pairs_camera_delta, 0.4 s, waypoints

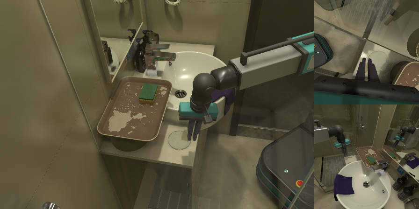R 133 122 1092, -6 69 72, -100 -3 -5, 9. Camera 970, -8 -69 -72

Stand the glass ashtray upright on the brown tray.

position x=-6 y=-52 z=-55 rotation rx=+0.0 ry=-0.2 rz=+0.1 grip=-9
